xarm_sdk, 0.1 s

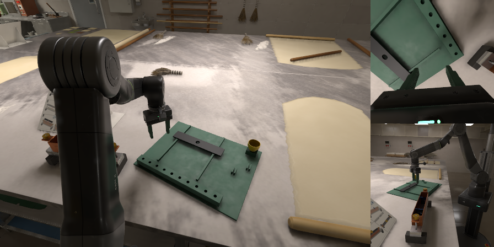R 390 -450 149, 0 1 -100, 36 93 1, 66. Base. Camera -111 -67 677, 53 -59 -61, -74 -67 0
arm.set_servo_cartesian([390.3, -450.1, 149.0, 179.5, -0.4, 158.6])
arm.set_gripper_position(508)
base.move(0.0, 0.0, 0.0)

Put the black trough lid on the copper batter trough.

arm.set_servo_cartesian([357.8, -493.3, 137.9, 180.1, -0.3, 166.4])
base.move(0.1, -0.1, 0.0)
